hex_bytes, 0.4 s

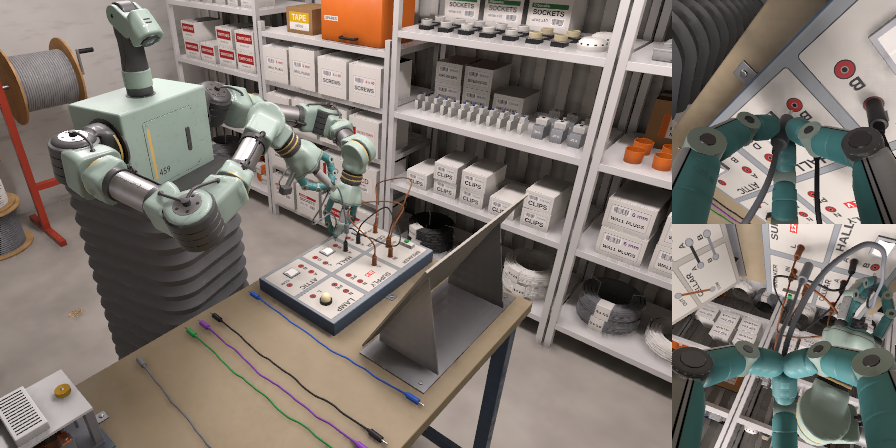R -17 535 1097, 58 77 28, -43 0 90, 0, tips 0 -9 134, 6 4 134, -6 4 134. L -7 750 1248, -26 95 -15, 80 30 51, 7, tips 0 10 146, 11 -6 146, -10 -5 146. Base. Camera 841, -1 50 86, 100 1 0

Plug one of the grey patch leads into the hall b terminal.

8077EB7F4800800800FFF8008008008008008008008008007F17EB7F6800800800EDB800800800800800800800800800800800800
